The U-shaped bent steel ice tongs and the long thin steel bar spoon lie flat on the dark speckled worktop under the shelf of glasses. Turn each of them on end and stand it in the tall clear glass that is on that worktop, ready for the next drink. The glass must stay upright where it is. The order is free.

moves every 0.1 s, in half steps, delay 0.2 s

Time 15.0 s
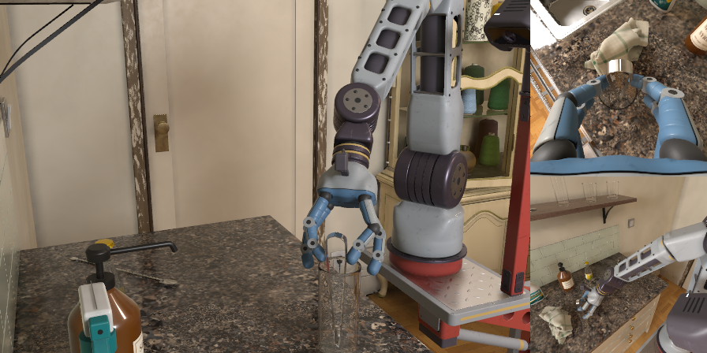C516 R525587448482577438404500527025t518481647i518522646m482548650r482452650e583479543

Rt500509498i500487497m500515498r500485498
Rt500496502i500502503m500518498r500482498
R500502500t500470505i500527505m500520497r500480497
Rt500453502i500539503m500515498r500485498
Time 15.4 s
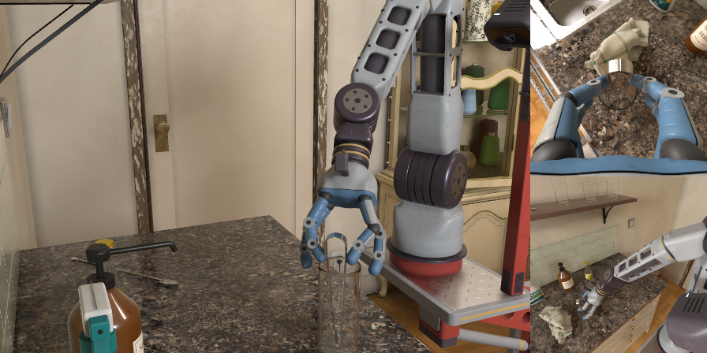C516 R525587448482577438404500527025t518481647i518523647m482554649r482446649e583479543

Rt500455498i500544497m500510498r500490498
Ri500531495
Rt500487497
Rt500495498m500501500r500499500
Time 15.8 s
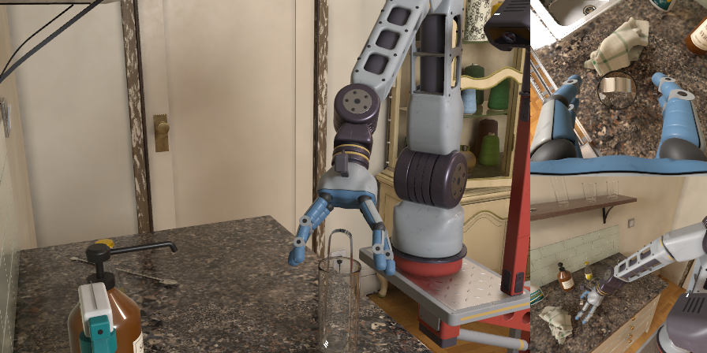C516 R525587448482577438404500527101t518439651i518557651m482572647r482428647e583479543

Rt500496498
Rt500498499
Rt500499500
Rt500501500
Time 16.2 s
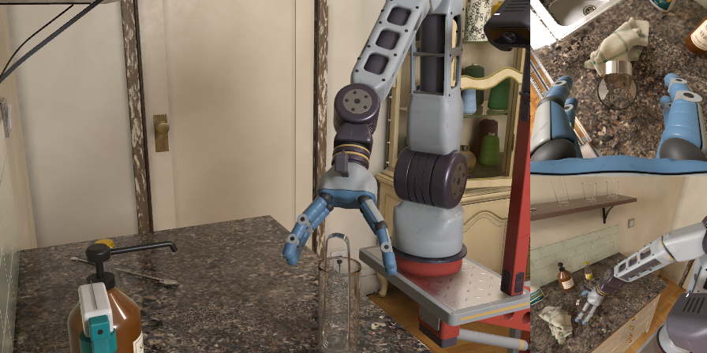C516 R525587448482577438404500527126t518426646i518573647m482574646r482426646e583479543

hold
hold
hold
hold
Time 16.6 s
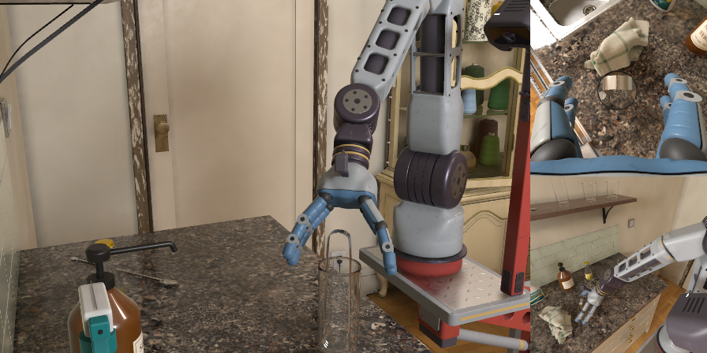C516 R525587448482577438404500527126t518426646i518573647m482574647r482426647e583479543

R498488503496502502500t500503500i500498500m500497500r500503500
R495474509494502503500t500507500i500494500m500493500r500507500
R486452520491506504500t500510500i500491500m500491500r500509500
R476438530489512503500t500511500i500490499m500490499r500510499
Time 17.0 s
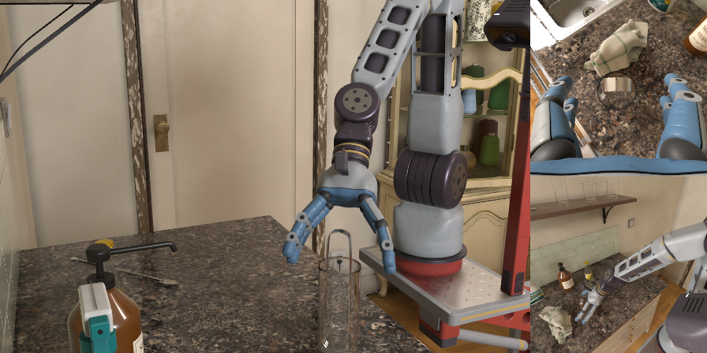C516 R525586448482576438404500528126t518427646i518573647m482574647r482426647e583479543

R461430544488520497500t500509500i500490499m500490499r500510499
R444434553488526493500t500507500i500490500m500489500r500511500
R428446560491532488500t500505500i500489500m500489500r500511500
R422460564493534484500t500505500i500489500m500489500r500511500
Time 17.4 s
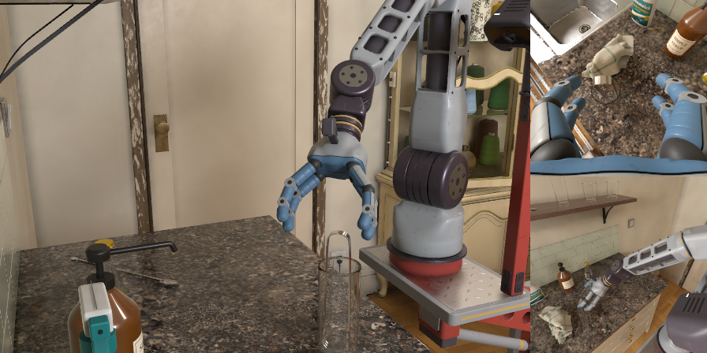C516 R520575454476571434406501535105t518440647i518561647m482561646r482439646e590479552

R417476565495534481500t500506500i500488499m500488499r500512499
R415484564499534478500t500507500i500489495m500488495r500512495
R413494563500534477500t500508500i500488490m500488490r500512490
R413498563501532478500t500508499i500489487m500489487r500511487
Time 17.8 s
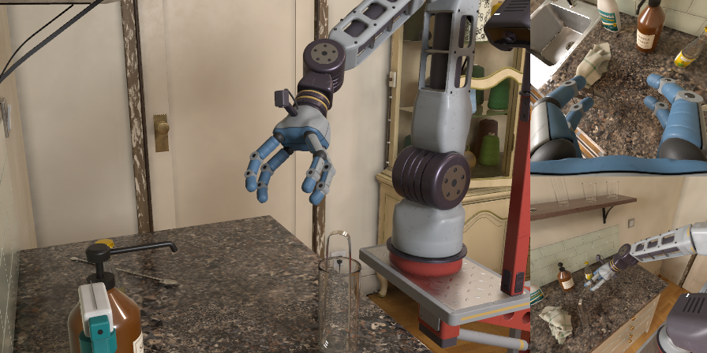C516 R505566467469570436417513555085t518447647i518548646m482548646r482452646e594479554

R411504562502532476500t500509495i500490488m500490488r500510488
R411506559503532474500t500509492i500490493m500490493r500510493
R411512559503532474500t500509489i500490497m500489497r500511497
R411514559505530475500t500509488i500494499m500494499r500506499
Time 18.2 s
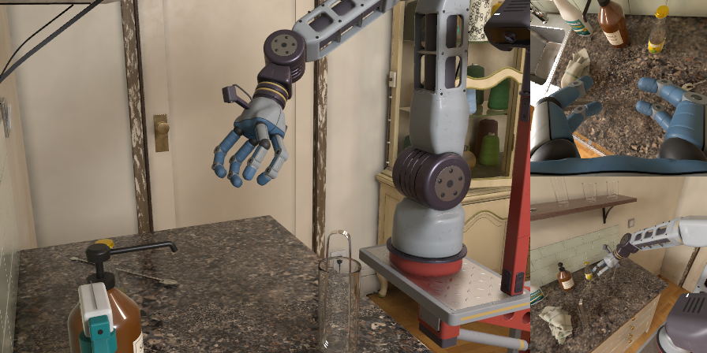C516 R485565482468577445438527574057t518458644i518532632m482531632r482469632e587479549

R409518558505530475500t500510492i500495500m500495500r500505500
R409522558505530475500t500508496i500497500
R408526560507530476500t500507499
R406528559509530475500t500506500
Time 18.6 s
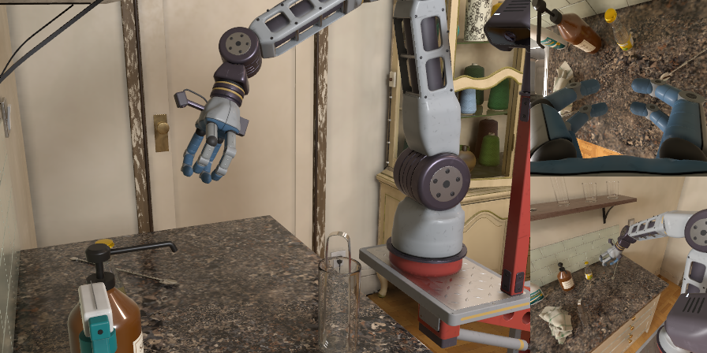C516 R467569494471584453461534585037t518470631i518524631m482523630r482477630e572480545

R404532558509530475500
R404536558508530477500
R407540557510530478500
R408542556512532479500
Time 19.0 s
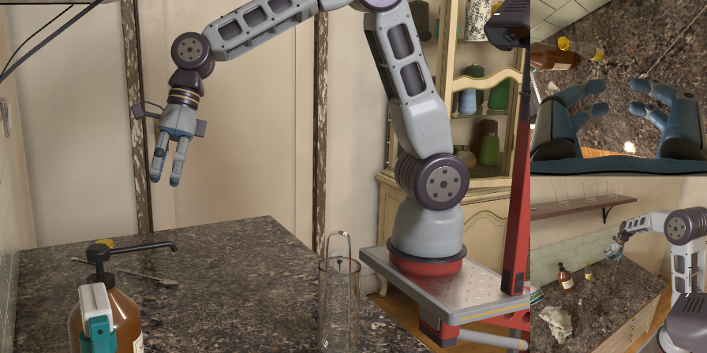C516 R448575507478590463486534593029t518477631i518522631m482522631r482478631e552485544

R407548553514532480500
R410552552514532483500
R412558549516532484500
R417562549516532484500
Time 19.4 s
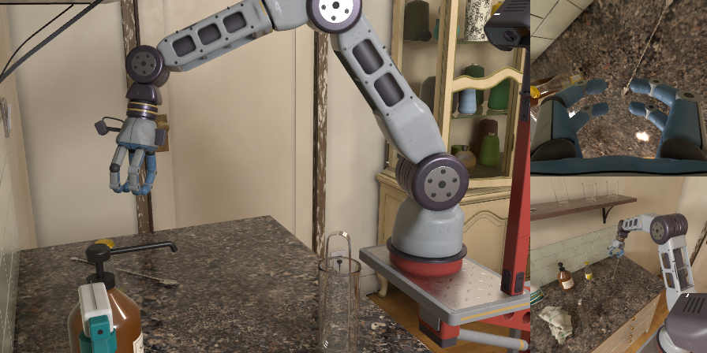C516 R430584519485596475512527596028t518478631i518522631m482522631r482478631e531495544

R420572544518530485500
R429578540520530486500
R442578529519528488500
R457574523516524488500
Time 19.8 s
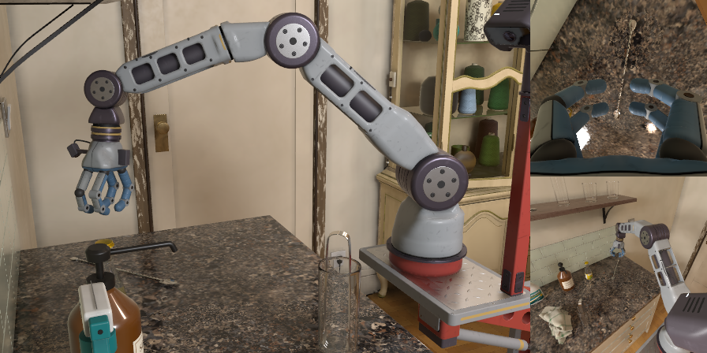C516 R415595528492599487532515593028t518478631i518522631m482522631r482478631e511511544

R474556513511518493500
R484538507507510495500
R495516501505504499500
R497508501503502499500
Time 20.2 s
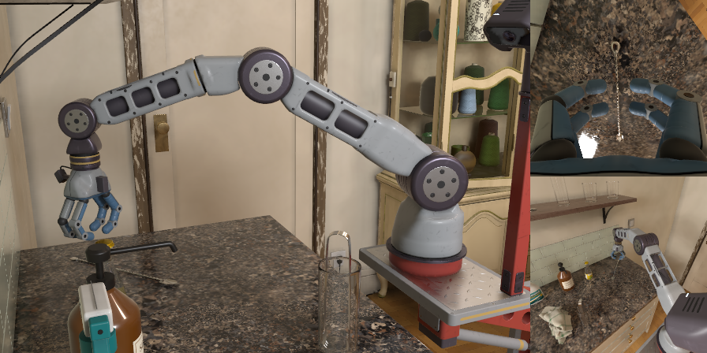C516 R405611534499600499550502587028t518478631i518522631m482522631r482478631e498528542

hold
hold
hold
hold
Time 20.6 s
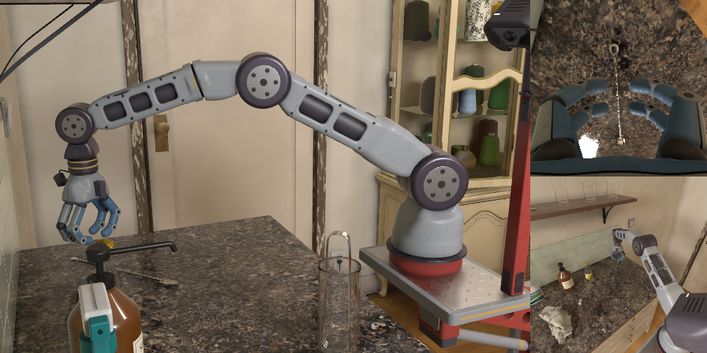C516 R405612534500600500551500586028t518478631i518522631m482522631r482478631e497531542

R499512497500498500500t500502500i500496500m500496500r500504500
R499526497t500500499i500498499m500499499r500501499
R499548495500498500500t500502498i500495498m500495498r500505498
R500560493500498500500t500501500i500498500m500498500r500502500
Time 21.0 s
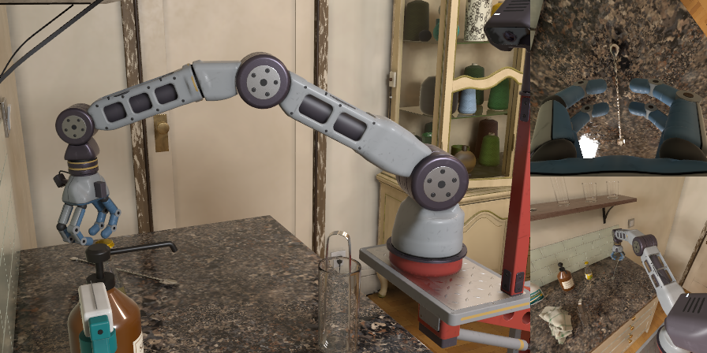C516 R405613534500600500550500586026t518478631i518521631m482521631r482479631e497531542

R500560493t500501500i500499500m500499500r500501500
R499546497500498500500t500503499i500495499m500496499r500504499
R500528500t500502501i500500501m500500501r500500501
R500520500t500502499i500497499m500497499r500503499
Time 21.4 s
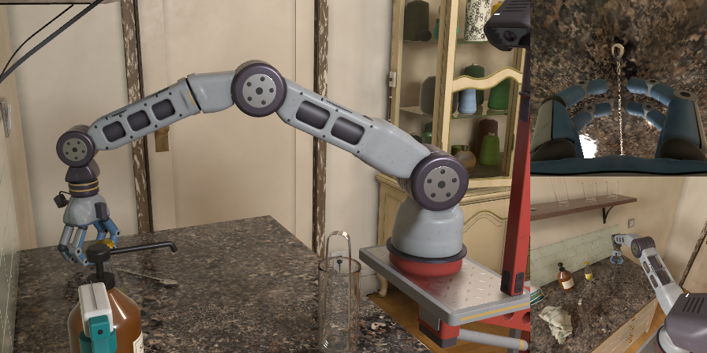C516 R405624532500600500549500587022t518480630i518518630m482518630r482482630e495535541

Rt500500501i500502501m500502501r500498501
R500506500i500503501
hold
Rt500499502
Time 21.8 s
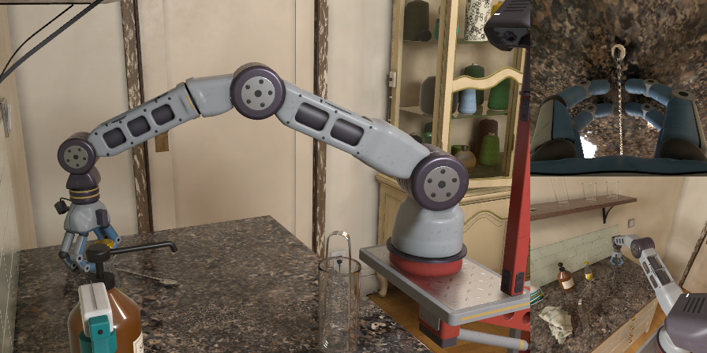C516 R404627532500600500549500587018t518482629i518516629m482517629r482483629e494536541

Rt500501501i500500501m500500501r500500501
Rt500504501i500496501m500496501r500504501
R502504501
Rt500504501i500496501m500496501r500504501
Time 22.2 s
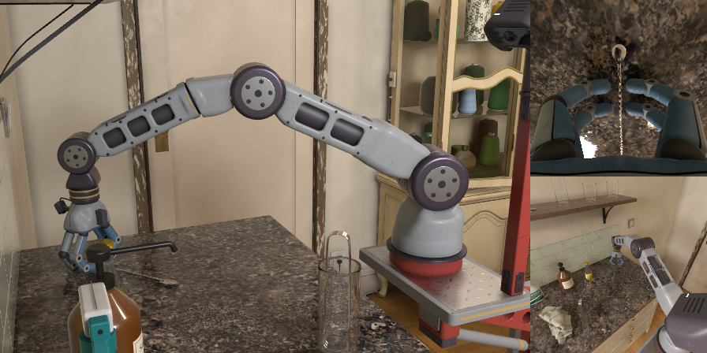C516 R404627532500600500549500587018t518483630i518517630m482518630r482483630e494536541

Rt500503500i500496500m500495500r500505500
Rt500503500i500495500m500495500r500505500
Rt500503500m500495500r500505500
Rt500503500i500496500m500495500r500505500
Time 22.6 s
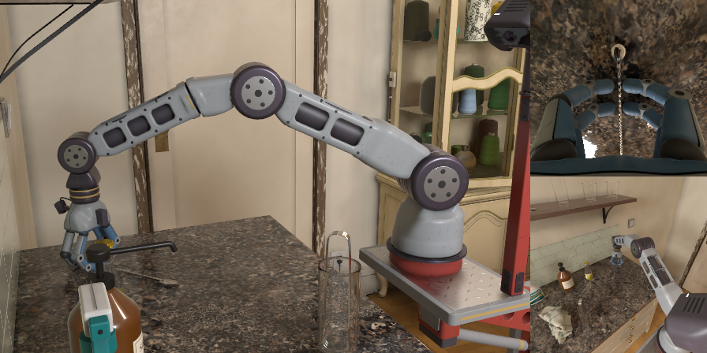C516 R404627532500600500549500587009t518488630i518512630m482512630r482488630e494536541

Rt500503501i500496501m500496501r500504501
Rt500503501i500496501m500496501r500504501
Rt500504500i500496500m500501500r500499500
R500506500t500500499i500498499m500498498r500503498
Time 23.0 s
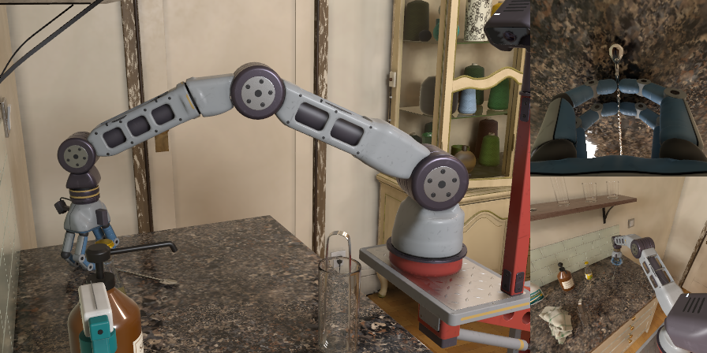C516 R404627532500600500549500587001t518491630i518508630m482508630r482492630e494536541

Rt500502497i500495496m500494496r500506496
Rt500502498
Rt500502499i500496498m500495498
hold
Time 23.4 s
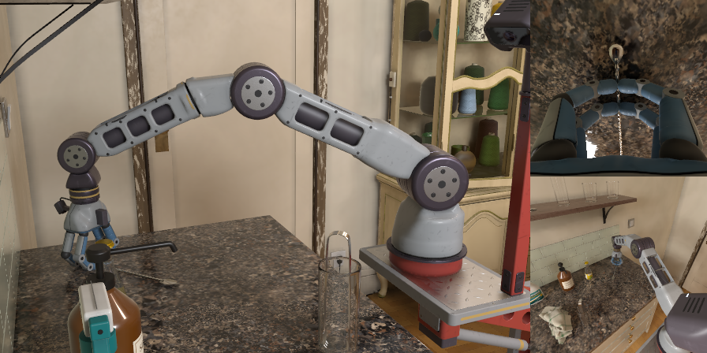C516 R404627532500600500549500587000t518492629i518507630m482508630r482492630e494536541

hold
Rr500505498
hold
hold
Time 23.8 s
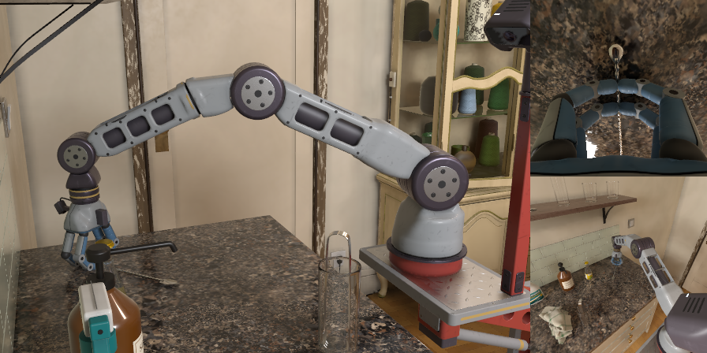C516 R404627532500600500549500587000t518492630i518507630m482507630r482492630e494536541

hold
hold
R500500500
R501494498
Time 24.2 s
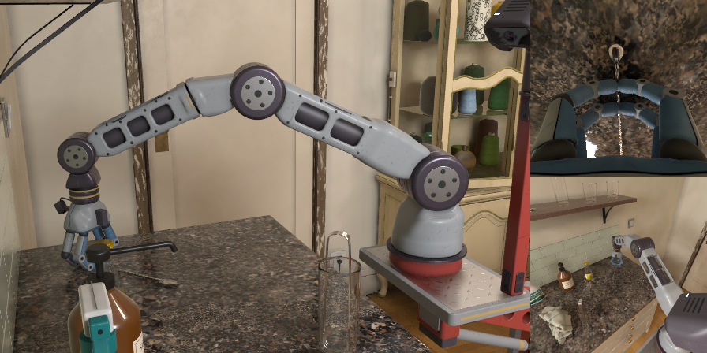C516 R404627532500600500549500587000t518492630i518507630m482507630r482492630e494536541

R504474498
R510450494499498502500i500495497m500494497r500506497
R517426491497494505500i500494496r500507496
R524410486493490508500t500503498i500493496m500493496r500508496
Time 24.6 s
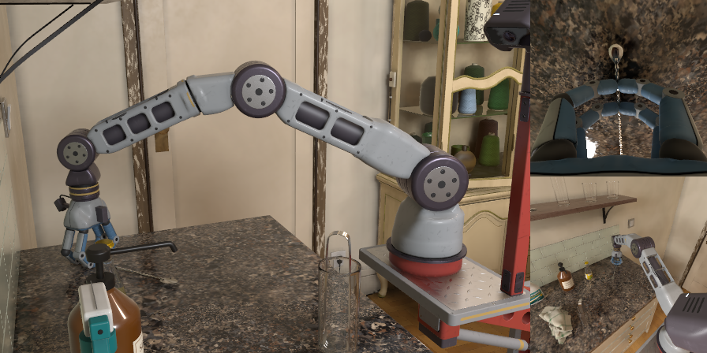C516 R405624532500600500549500587000t518492630i518507630m482507631r482492630e495535541

R531404483489486512500t500504498m500492495r500509495
R534406480487482515500i500492495m500491495
R540412479485476519500i500491495m500490494r500510494
R543416477483474522500t500505497i500491494
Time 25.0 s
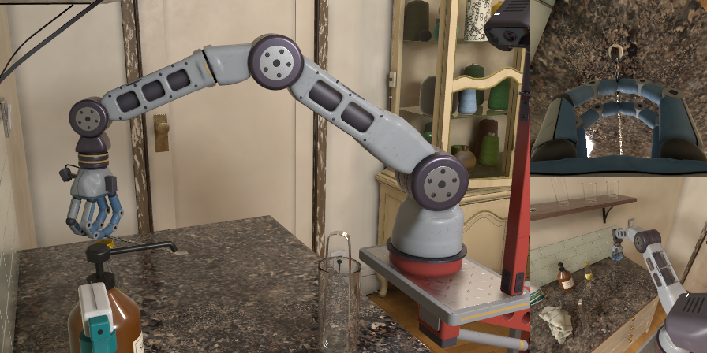C516 R410606529493600494542508591000t518492630i518507630m482507631r482492631e503522541

R546418476483474522500
R547420474483474522500
R549424471483472522500
R552424470481472521500
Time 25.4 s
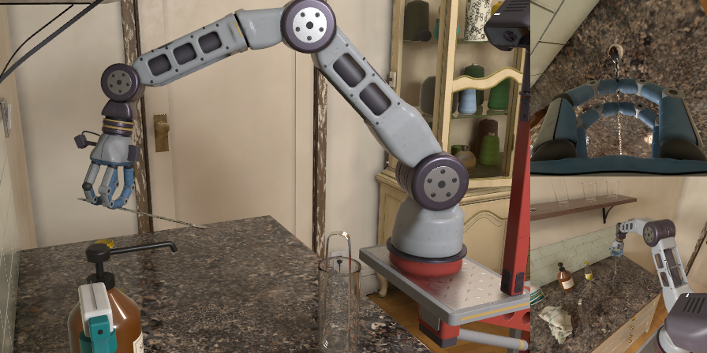C516 R418589523480596481522523595000t518492630i518507630m482507631r482492631e519504543

R553426468481474521500
R553430468481474521500
R557432466482472524500
R558434464483472522500
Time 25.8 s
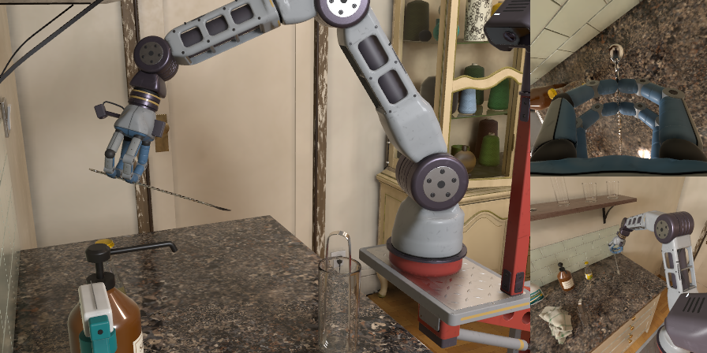C516 R429574517470589465499537593000t518492630i518507630m482507631r482492631e535493545

R560436463483474522500
R560440460481474521500
R562440460481472521500
R562444460483472522500
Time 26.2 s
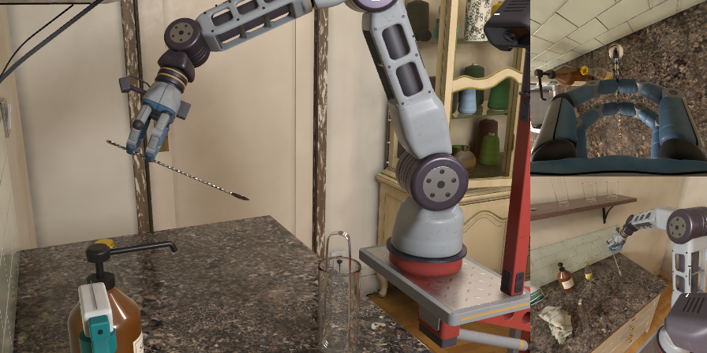C516 R440560509465578449476545586000t518492630i518507630m482507631r482492631e551485547

R565448459483472522500
R566450457481472521500
R567452455481472521500
R568454454483472522500
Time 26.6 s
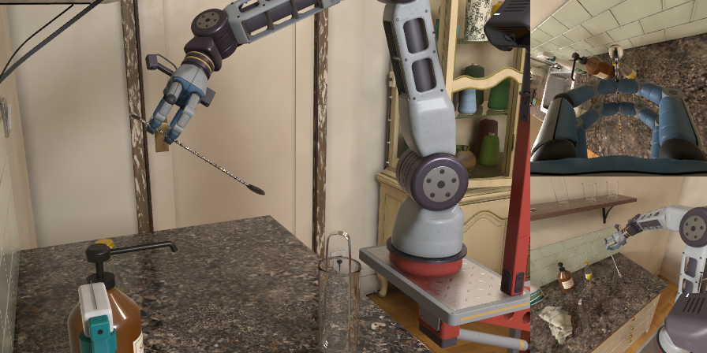C516 R454549500465565433452549573000t518492630i518507630m482507631r482492631e564481548

R571456453482472524500
R571460453482472524500
R571462453481472521500
R572466451481472521500
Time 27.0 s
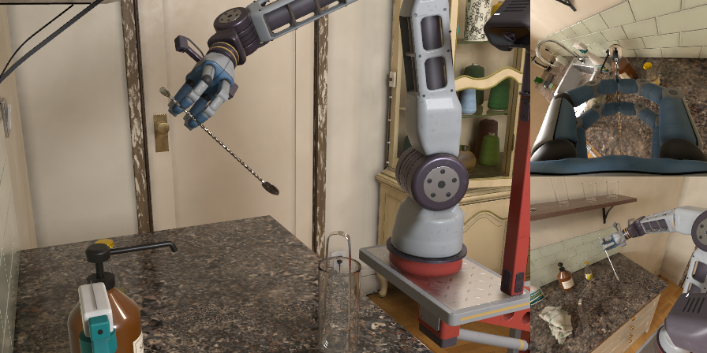C516 R468539490469550419432547556000t518492630i518507630m482507631r482492630e575479548

R573468450483472522500
R574470448483474522500
R574474448483474522500
R575476446483472522500
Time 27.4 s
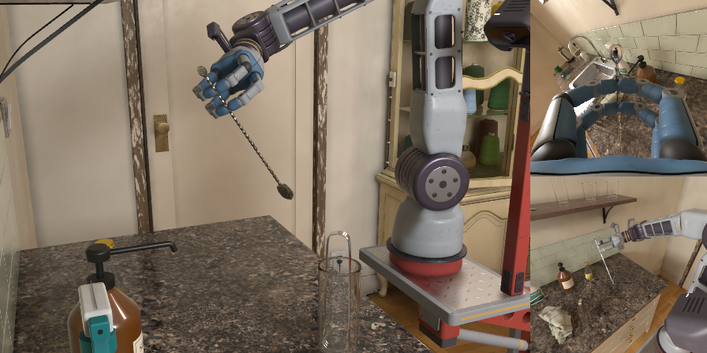C516 R481532480478538410417542538000t518492630i518507630m482507631r482492630e583479549

R577480447483472522500
R577482447481472521500
R577484447481472521500
R576488444483472522500t500504498m500489493r500511493
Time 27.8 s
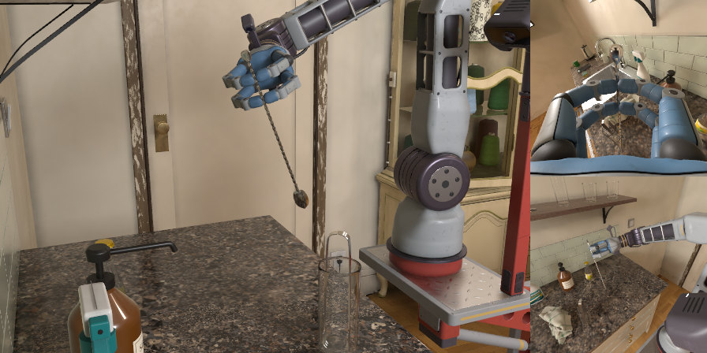C516 R496527469490524403406531517000t518492630i518507630m482507631r482492630e588479549

R578490444483472522500
R576492444483472522500
R570496450484476521500
R560496456486478517500
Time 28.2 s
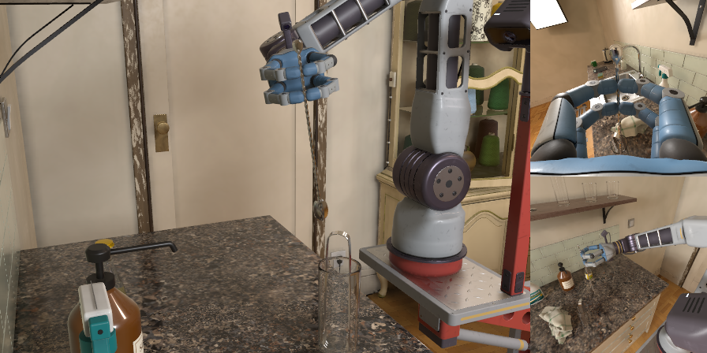C516 R513524458506511401401516495000t518492630i518507630m482507631r482492630e589479550

R546496469490484513500
R528500479493490508500
R514500492
R502502497499498502500
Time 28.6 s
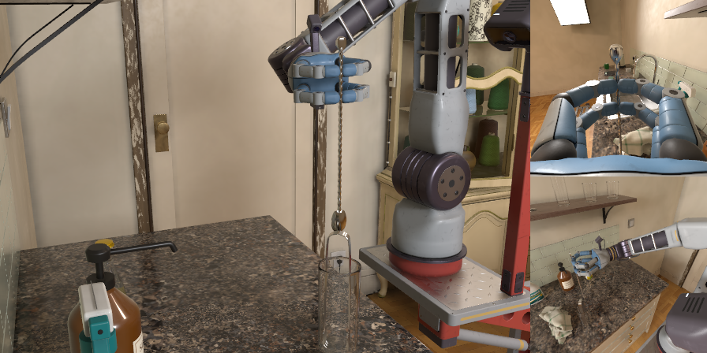C516 R525523448520504402402502480000t518492630i518507630m482507631r482492630e587479549

hold
hold
R500500500
hold
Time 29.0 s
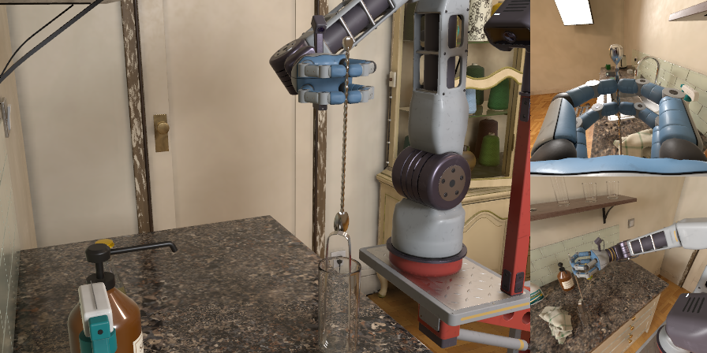C516 R527523447522502403403500478000t518492630i518507630m482507631r482492630e587479549

R500506500
R500520500
R500542500
R499564502
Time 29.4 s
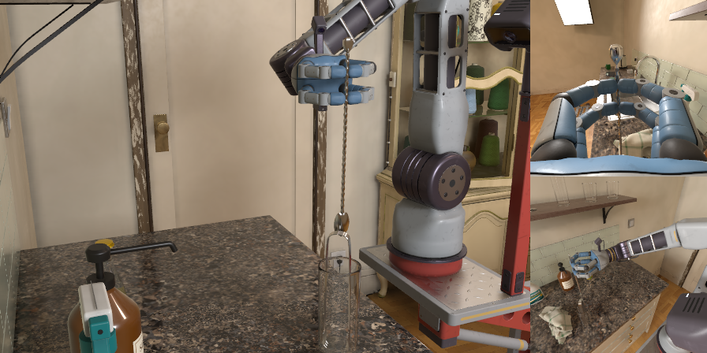C516 R527524447522503403403500478000t518492630i518507630m482507631r482492630e587479549

R501580503
R501590503
R502594501
R500596500
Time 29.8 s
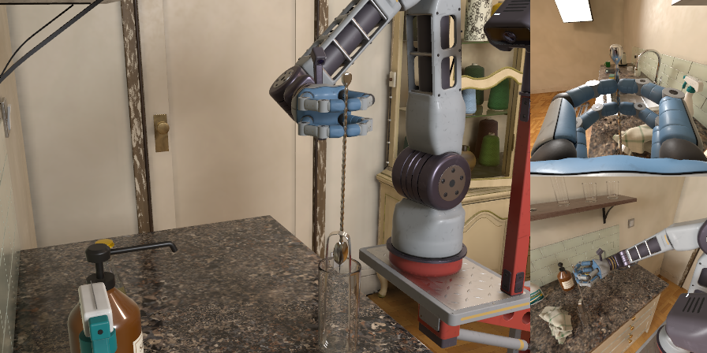C516 R527535447522502403403500478000t518492630i518507630m482507631r482492630e581479545

R500590500
R499586502
R499572502
R500556500
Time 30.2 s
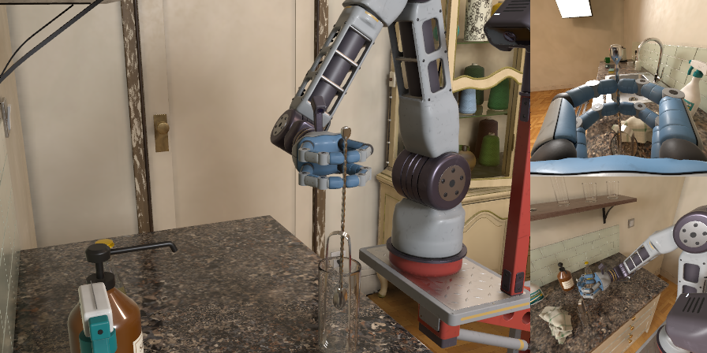C516 R527556448523502403403500477000t518492630i518507630m482507631r482492630e567481538

R502536501
R500522500
R500512500
hold
